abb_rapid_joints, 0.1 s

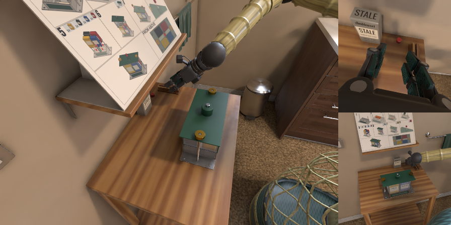R joints 101 28 71 105 49 65 91, 860 21 125, 71 6 -70, 5 -100 -4, 45. Torso joints 629. Camera 541 567 581, 38 -59 -71, -87 -49 -7
MoveAbsJ [101.1,27.5,70.9,104.9,48.7,64.6,90.9], vmax, fine, tool0;
g_MoveTo 45.4;
Set_torso [628.6];

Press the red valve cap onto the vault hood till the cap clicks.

MoveAbsJ [98.5,26.7,69.2,99.3,42.3,58.0,88.6], vmax, fine, tool0;
